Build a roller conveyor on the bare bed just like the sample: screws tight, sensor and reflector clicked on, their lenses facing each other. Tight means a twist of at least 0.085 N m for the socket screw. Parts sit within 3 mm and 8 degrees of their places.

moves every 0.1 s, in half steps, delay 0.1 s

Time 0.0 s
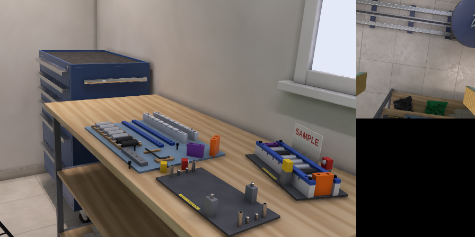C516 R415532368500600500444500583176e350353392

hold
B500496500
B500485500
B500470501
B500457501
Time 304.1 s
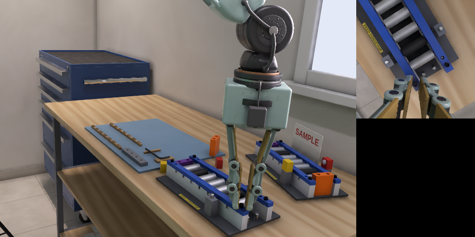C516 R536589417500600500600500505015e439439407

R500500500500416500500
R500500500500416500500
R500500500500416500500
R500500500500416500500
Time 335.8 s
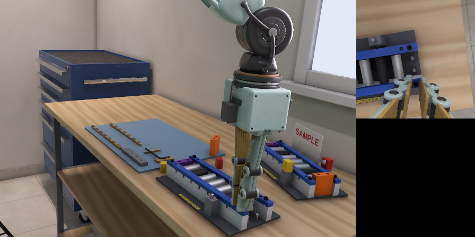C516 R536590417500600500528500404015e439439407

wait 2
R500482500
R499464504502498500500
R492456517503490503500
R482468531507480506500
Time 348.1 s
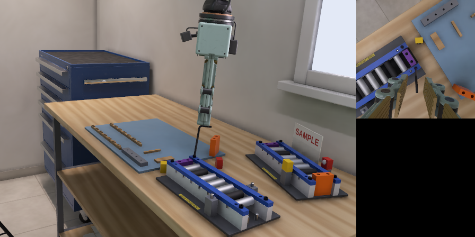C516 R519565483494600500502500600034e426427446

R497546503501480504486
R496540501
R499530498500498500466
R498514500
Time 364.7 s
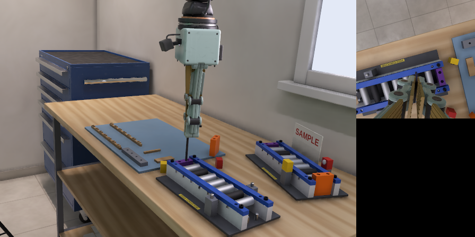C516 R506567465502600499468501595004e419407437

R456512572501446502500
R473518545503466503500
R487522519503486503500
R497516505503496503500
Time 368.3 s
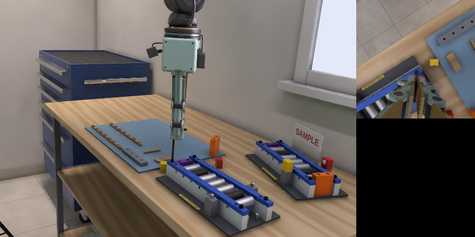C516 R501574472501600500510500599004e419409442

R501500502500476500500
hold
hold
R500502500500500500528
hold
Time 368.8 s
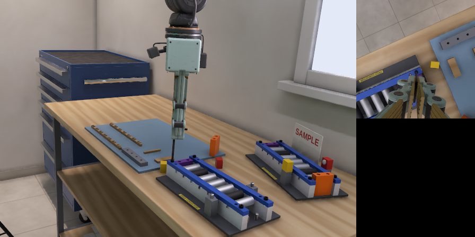C516 R501574473501600500497500600004e419410442

hold
hold
R498500500
hold
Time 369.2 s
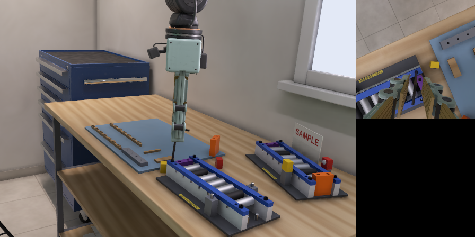C516 R501574473500600500497500600034e419410442

R500496500
R500480500
R500464500
R500452500500502500500
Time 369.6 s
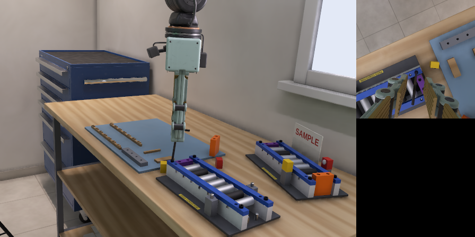C516 R501571473500600500497500600034e418407442

R500452502498508501500
R499470506492520500500
R500486510484534500500
R499502512478546499500
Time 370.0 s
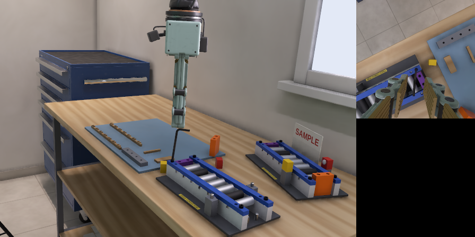C516 R501563473501600497507503600034e415405444

R501506515474552496500
R498506516473556493500
R500508518471558491500
R500508518470558487500
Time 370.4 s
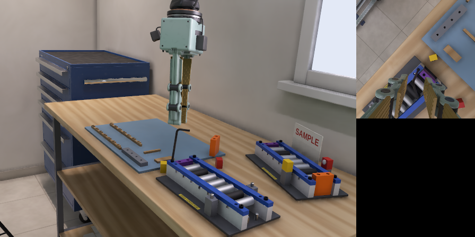C516 R501564476499598480545518588034e415413454

R500508518469558484500
R500506516470558480500
R500508516470556478500
R498508516469554476500
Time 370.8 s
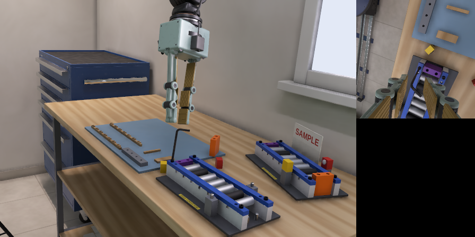C516 R501565480497593462579525556034e416425465

R500508518468552472500
R498508516468550472500
R499506514472544473500
R499506512477534476500
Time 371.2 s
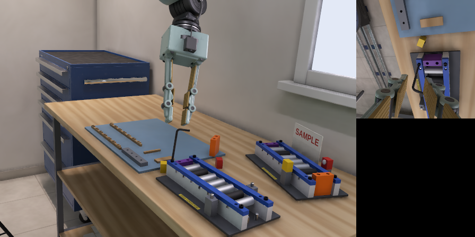C516 R500565483496585447596518522034e416436473

R498504508483522484500
R499502504490510491500
hold
hold
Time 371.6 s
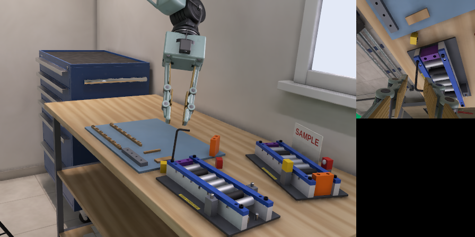C516 R500566485496579439600507502034e416446479

hold
R502512492
R502524484501498502500
R500536473503498503500
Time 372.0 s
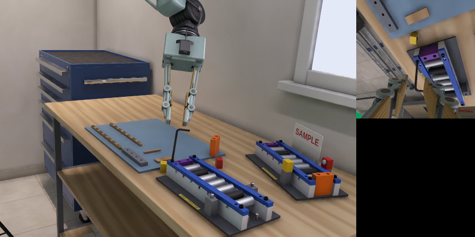C516 R500568484496579438600507503034e417447478

R499538469503500503486
R498532475
R500522484
R499508494
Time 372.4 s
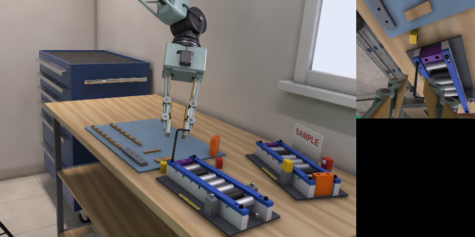C516 R500575478494579439600509503031e419448475

R500502498
hold
R500500500500500500480
R500500500
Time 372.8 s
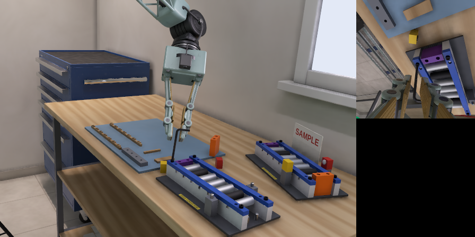C516 R500576477495579439600509503020e419448475

hold
hold
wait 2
R500482500
R500466500502498500500
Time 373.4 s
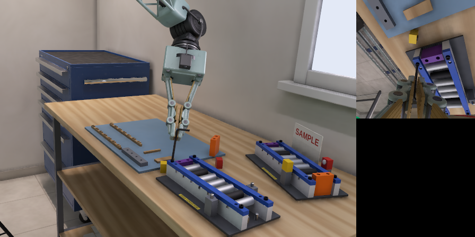C516 R500576477495579439600509503005e418447475

R497464503505498503500
R497478505511498505500
R495498511520498511500
R492510515529496515500
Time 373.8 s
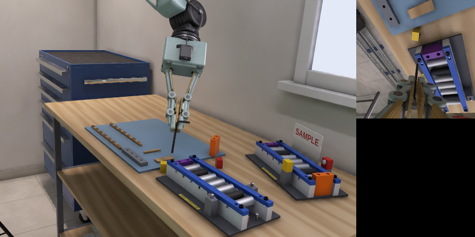C516 R500570478494582443599511506005e418440473

R491520518535496517500
R489524520539496518500
R488524522541494516500
R489524520542494514500
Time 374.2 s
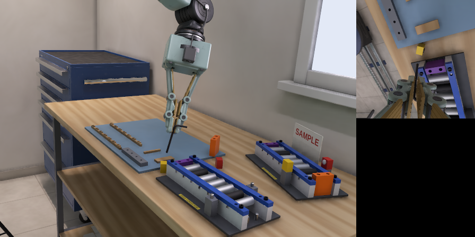C516 R498574482486592462597520514005e421435465

R489522520542494514500
R489522520544494515500
R491522520544494515500
R491522520544494515500
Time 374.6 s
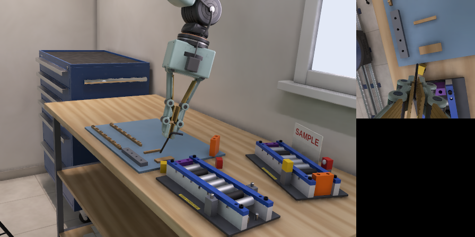C516 R495579487478597487594524525005e424433455

R490524522544494513500
R490524522544494513500
R489524520543494510500
R489524520543494510500
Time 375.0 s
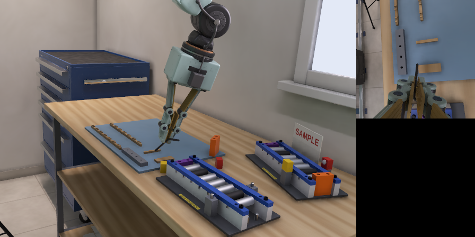C516 R493584491470594513590524537005e429436446

R489522520545494509500
R491522520545494509500
R489524520545496509500
R489524520545496509500
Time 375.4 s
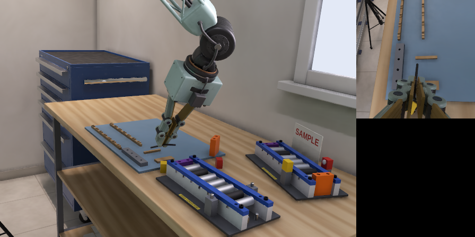C516 R491588496463585537586517548005e435444437

R489522518544496507500
R491522518542496506500
R492520517535498507500
R493518513530500505500
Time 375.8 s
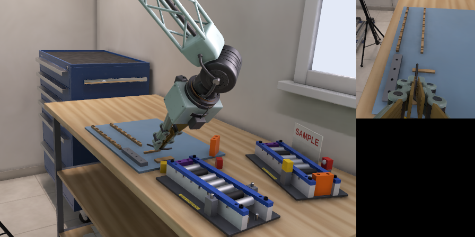C516 R489592499458572555584507554005e438453431

R494518507522500503500
R497518503512500501500
R500514502
hold
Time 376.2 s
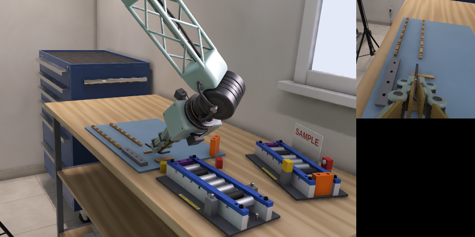C516 R488596501456562565583501556005e441463427

hold
R500508500
R500516500500502500500
R500518500
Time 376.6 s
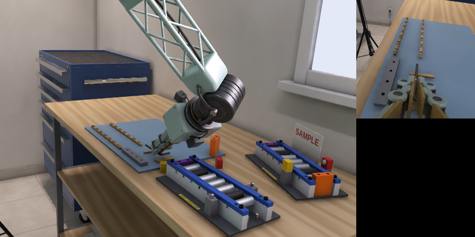C516 R488597501456562565583501556005e441464427

R498512500502500500512
R500506500
hold
hold
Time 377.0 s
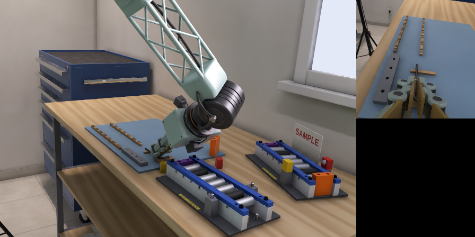C516 R488600501456561566583501555011e442467427

hold
hold
hold
hold
R500482500
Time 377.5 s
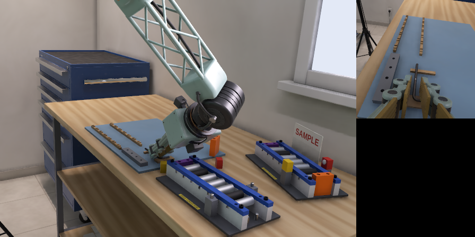C516 R488600501456561566583500555018e442466427

R501464502498502500500
R507456504494504499500
R515462508487506501512
R530474513477510503500
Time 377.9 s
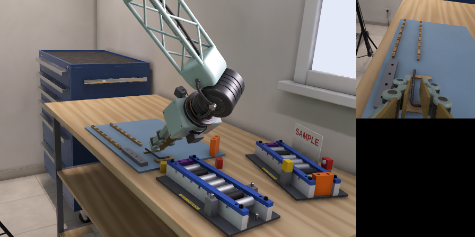C516 R489593502458563565585501553018e441460427

R541482518469516501500
R550486523465522500500
R554486523461526499500
R556486524460528496500
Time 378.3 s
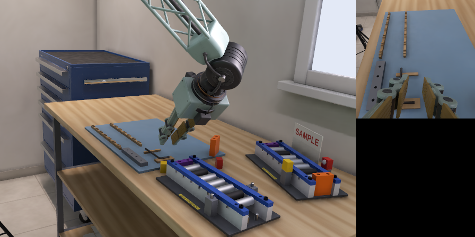C516 R499589506465577553591515538030e437453435

R555484526462528495500
R555484526463530493500
R557486526463532491500
R557484526464532489500
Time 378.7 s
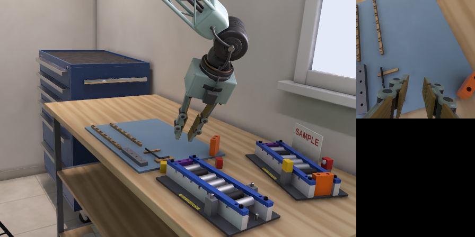C516 R510586511477590537597520513030e434451445

R557484526466534488500
R557486526467534484500
R555486526467534484500
R554486525469534482500
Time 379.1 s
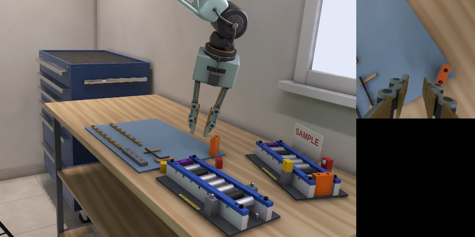C516 R521582516489597521598514489030e431453453

R552492523473532483500
R543494519479526485500
R532504514483518486500
R520514509488510489500
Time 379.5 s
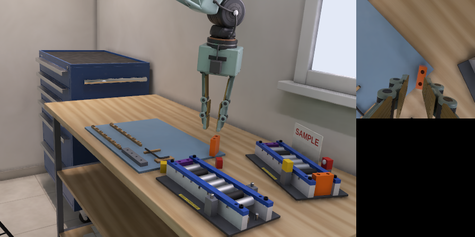C516 R531580520501600505594501466030e428465465

R511520505494506492500
R506516501
hold
R500500500
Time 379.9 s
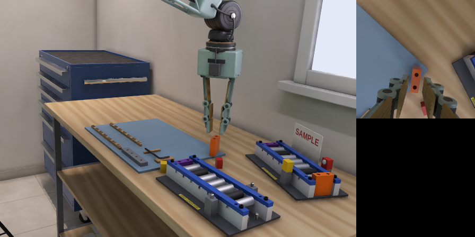C516 R532583521504600502593497464030e428468467

hold
hold
hold
R502520500
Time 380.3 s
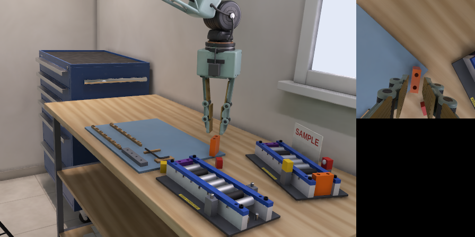C516 R532583521504600502593497464030e427467467

R502540500
R502552500
R500540500
R500520500
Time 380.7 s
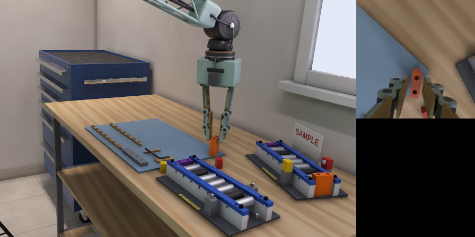C516 R532591521504600502593497464030e428474467

hold
hold
R500500500500500500478
hold
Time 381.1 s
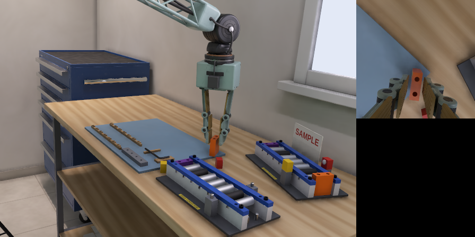C516 R532592521504600502593497464030e428475467

hold
hold
hold
hold
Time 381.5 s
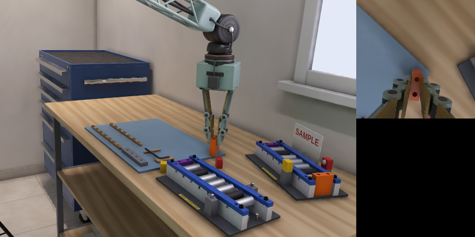C516 R532592521504600502593497464018e428476467

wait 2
R500478500
R501460494
R504450474502504500500
R506462450501510502500
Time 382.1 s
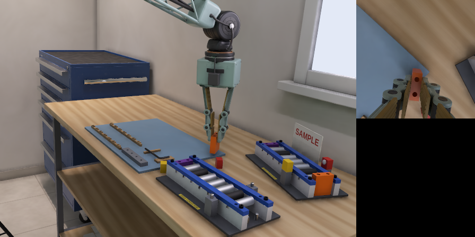C516 R532587520505600502593496463017e428468466

R509472414501516502500
R511476385500520502500
R516478366500522502500
R517480364500524502500
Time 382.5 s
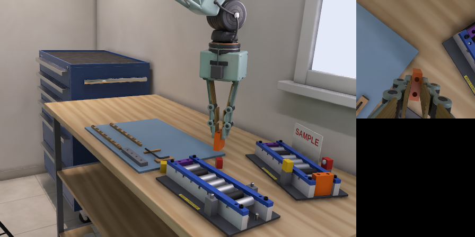C516 R534582504505600502589497454017e430455457

R515480364499524504500
R513480363499524504500
R515478362497524503500
R515480362498524501500
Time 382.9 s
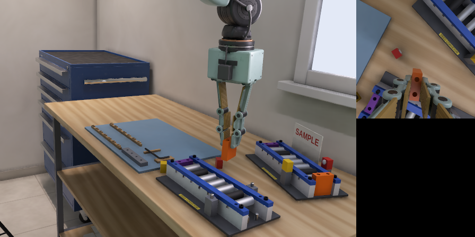C516 R538578475504600503579499439017e433442440

R517480362498524501500
R517482362498524501500
R516482366498524501500
R514488374498522501500
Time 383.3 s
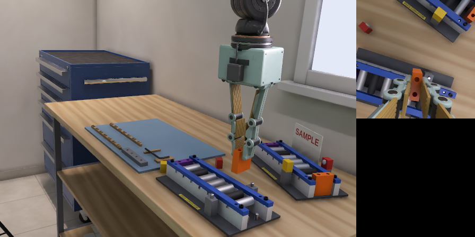C516 R542574443504600502566499425017e436434419

R511510396498518501500
R508532424498514501500
R504540458
R502534484
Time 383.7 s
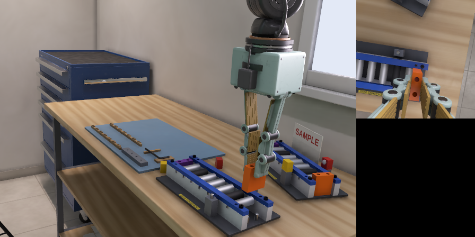C516 R544575424503600502556500417017e438436410

R500516498
R502506500
hold
R500500500500502500500
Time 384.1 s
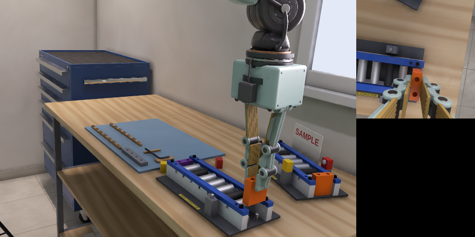C516 R544580422503600501556499417017e439439409

hold
hold
R500514500
R500528500
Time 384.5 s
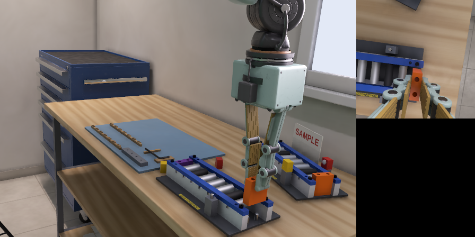C516 R544580421503600501555499417017e439438409

R500538500498500500500
R500534500
R500524502
R500516502
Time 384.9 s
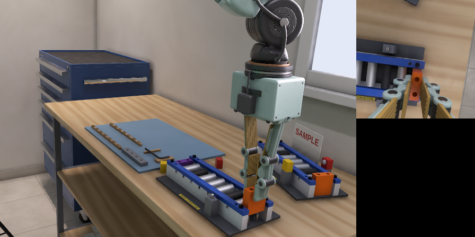C516 R544587421503600500555498417017e440443410

R500514500
R500516500
R500518500
R500514500
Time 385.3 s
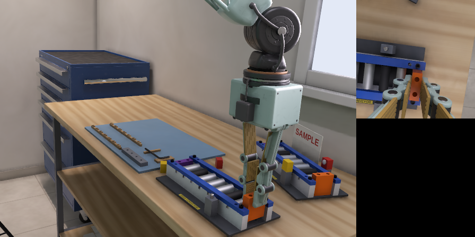C516 R544591422503600500555498417017e441446410

R500508500
hold
hold
R500500500500500500510
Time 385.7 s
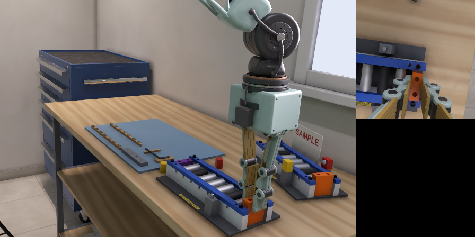C516 R544592422504600500555498417017e441446410

hold
hold
hold
hold
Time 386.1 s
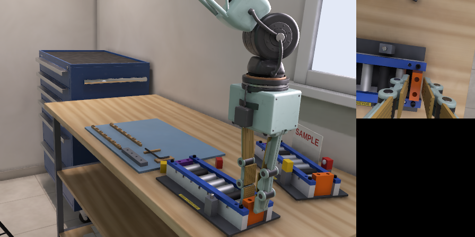C516 R544592422503600500555498417028e441446410

hold
R500480500
R498458501500498500500
R489440512500486500500
R477442525500470502500
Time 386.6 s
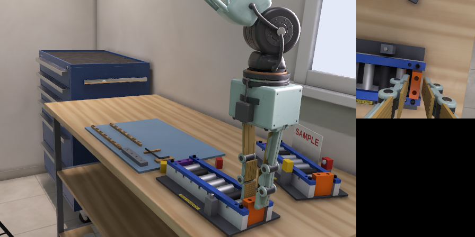C516 R544588422504600500556498417028e440443410

R462460546497448503500
R448480561497428503508
R439496572497416503500
R434498577497410503500
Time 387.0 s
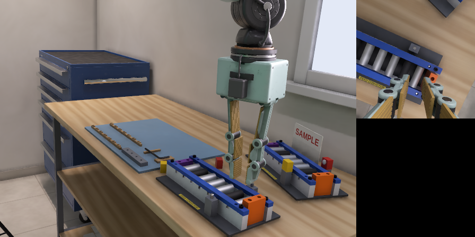C516 R536579430504600500581497442028e435431415

R433498580497406503500
R435500581497406503500
R434500578499406504500
R432498578499406504500
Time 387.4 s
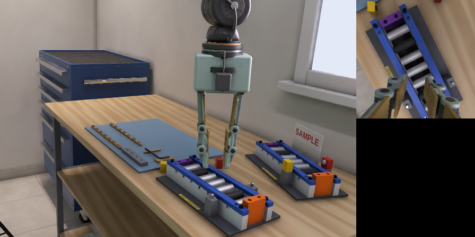C516 R521579449503600499599497515036e428420429

R432500578499406504500
R434500578499406506500
R434500578499406506500
R434502578499408504500
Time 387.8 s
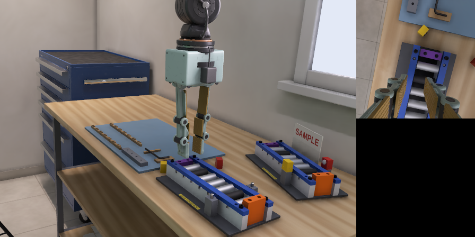C516 R508579464503600500572498569036e423415437

R436508575501412504500
R442516570501418504500
R454540555501434504500
R466556539501452502500
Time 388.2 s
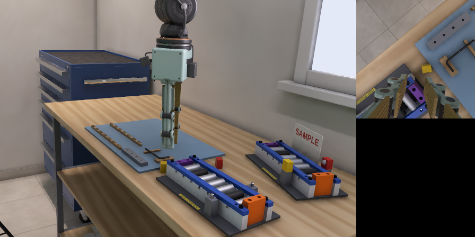C516 R495581479501600500515500599036e418412448

R481554520501474502500
R492538508
R500518502
R502506500502500500500
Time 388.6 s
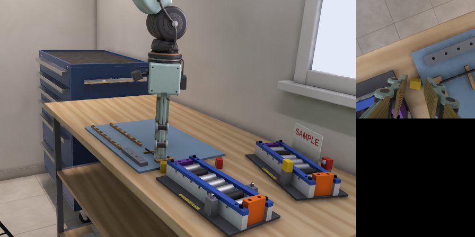C516 R490592485500600499492501600036e419419453

hold
hold
R500518500
R500534500
